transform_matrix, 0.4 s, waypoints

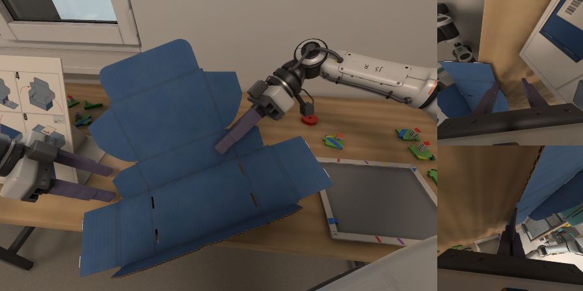R 446 -156 108, -11 80 -59, -85 24 48, 3. L 497 109 37, 1 -61 -79, 100 3 -1, 64. Base. Camera 146 -30 443, 65 -26 -71, -37 -93 0
right matrix: -0.523 -0.846 -0.105 0.446 -0.550 0.241 0.799 -0.156 -0.651 0.476 -0.591 0.108; gripper: 0.003
left matrix: -0.031 0.999 0.013 0.497 0.789 0.033 -0.614 0.109 -0.614 -0.009 -0.789 0.037; gripper: 0.064
base: 0.000 0.000 0.000

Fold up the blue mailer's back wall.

right matrix: -0.250 -0.968 0.009 0.434 -0.632 0.170 0.756 -0.157 -0.734 0.183 -0.655 0.107; gripper: 0.000
left matrix: -0.033 0.999 0.025 0.498 0.787 0.041 -0.616 0.109 -0.617 -0.001 -0.787 0.037
